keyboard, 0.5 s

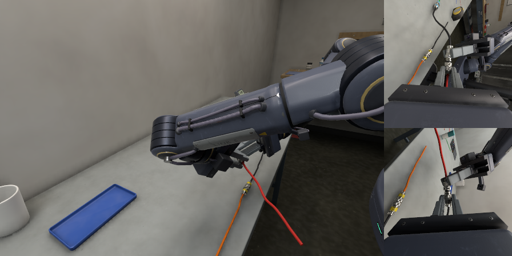R 127 286 494, -87 33 -38, -34 -94 -5, 17. L 120 285 446, 74 52 42, 56 -83 3, 14. Camera 1275, -1 40 92, 100 2 0

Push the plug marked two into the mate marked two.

R> x17 L> a1 w4 e1 x14
